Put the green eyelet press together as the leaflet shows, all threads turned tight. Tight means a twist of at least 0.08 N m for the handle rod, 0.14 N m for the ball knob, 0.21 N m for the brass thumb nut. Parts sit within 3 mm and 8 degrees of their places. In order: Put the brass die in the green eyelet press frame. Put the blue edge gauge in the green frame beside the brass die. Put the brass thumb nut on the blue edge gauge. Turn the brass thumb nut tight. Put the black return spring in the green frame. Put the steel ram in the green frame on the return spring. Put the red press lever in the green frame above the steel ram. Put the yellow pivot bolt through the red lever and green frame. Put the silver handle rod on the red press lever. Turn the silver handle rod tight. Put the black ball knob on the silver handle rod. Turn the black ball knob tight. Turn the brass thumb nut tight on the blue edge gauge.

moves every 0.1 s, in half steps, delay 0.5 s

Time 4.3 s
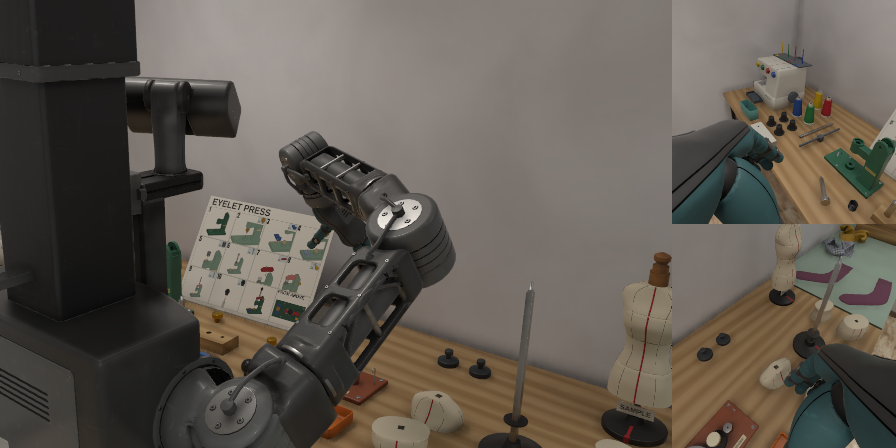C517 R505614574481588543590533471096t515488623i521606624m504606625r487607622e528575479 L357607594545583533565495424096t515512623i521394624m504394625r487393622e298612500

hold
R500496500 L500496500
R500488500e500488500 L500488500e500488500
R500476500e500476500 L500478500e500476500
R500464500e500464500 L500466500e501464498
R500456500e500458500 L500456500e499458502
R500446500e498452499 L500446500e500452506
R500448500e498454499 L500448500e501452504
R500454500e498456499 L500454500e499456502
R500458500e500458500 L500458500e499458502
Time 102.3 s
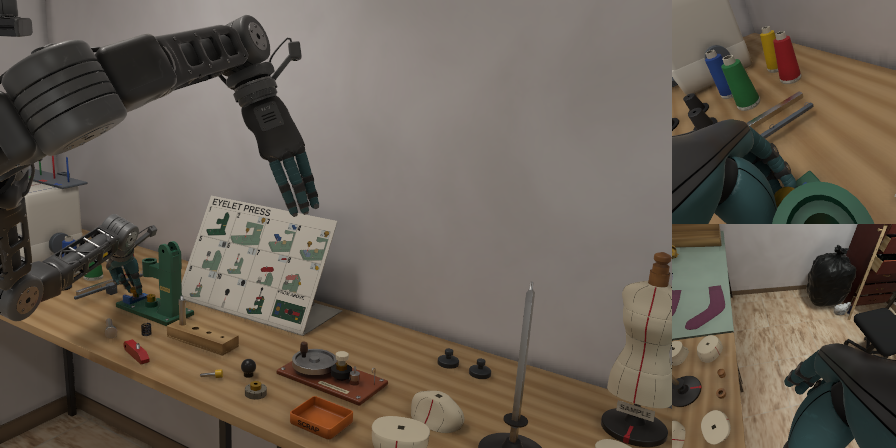C517 R488567525521588542536533413096t515488623i521606624m504606625r487607622e430528446 L369687705529595509557490419023t516472625i524435625m506434625r490459565e335646596

L505500504500604500500
L508500502500606500500r500499497
L508500502500604500500
L508500501500600500500
L506498500500574500500r500499498
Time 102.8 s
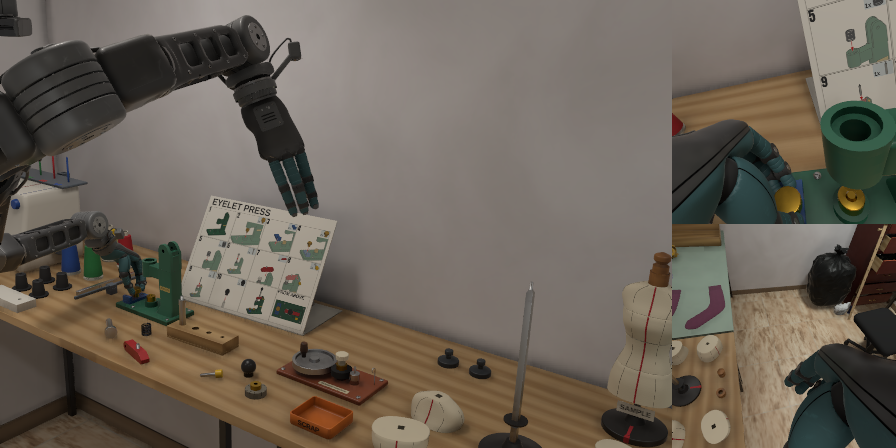C517 R488567525521588542536534413096t515488623i521606624m504606625r487607622e430528446 L369687706523595480464489407021t516471624i524436625m506435625r490459561e314631611

L504498501500536500500
hold
hold
L502498501
hold
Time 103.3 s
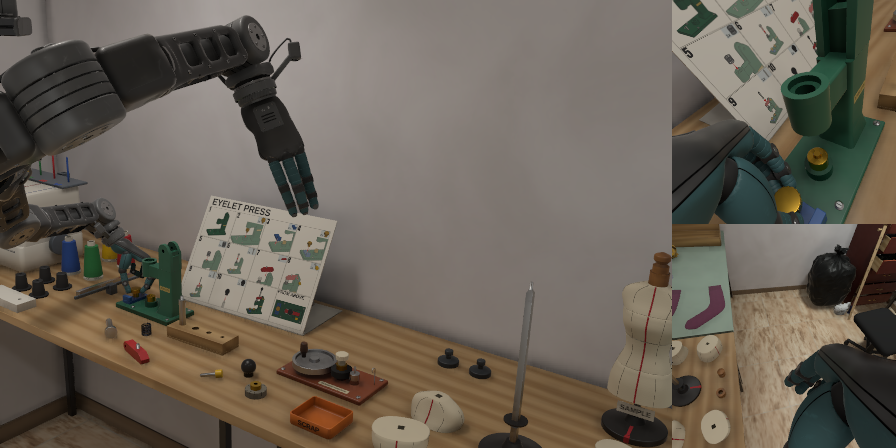C517 R488567525521588542536533413096t515488623i521606624m504606625r487607622e430527446 L370687706495595469403489480021t516472625i524436625m506435625r490458557e331615637

Lt499489497i499504499m500504499
L500498500499496497500t500497500i500501500m500501500
L500496500499486497500t500501500i500499500m500499500
L500498500500452500500t500503500i500497500m500497500
L496500499499420502500
L491502495500402500500i500499500m500499500e423564406
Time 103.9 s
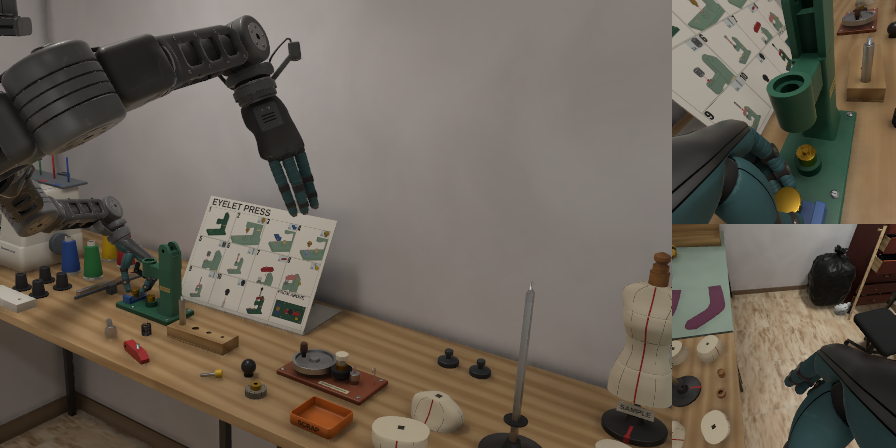C517 R488567525521588542536533413096t515488623i521606624m504606625r487607622e430527446 L370687706493595470401489489021t516471625i524436625m506435625r490458556e333614638

L492502498500396500500t501501500r500500501e446564401
L497500497501394498500t500501500i500499500m500500499r500501505e465556407
L499498497501396498500m500499500
L499500496500398500500t499500500m500499500r500501505e509550425
L502500494500396500500r500501504
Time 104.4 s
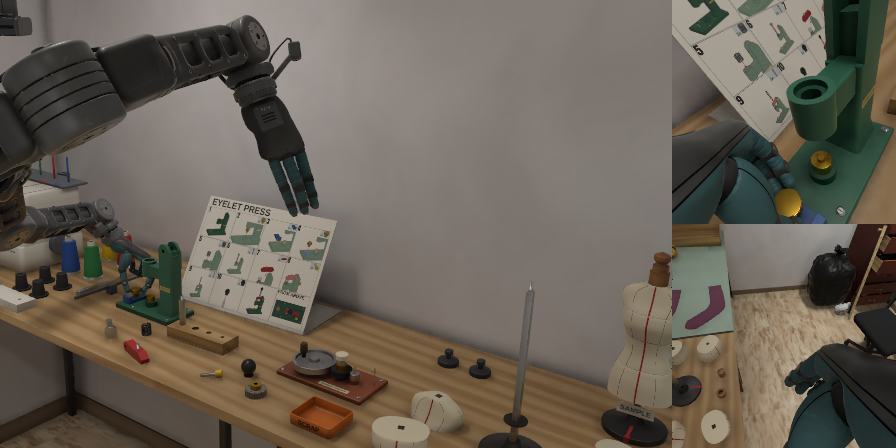C517 R488567525521588542536533413096t515488623i521606624m504606625r487607622e430527446 L369686706508595470419489443027t516475625i524433625m506432625r490458556e319623625

L502500494500390500500r500501504
L502500494500386500500r500501504
L502502494500384500500
L504500495499418502500
L503500497499464502500
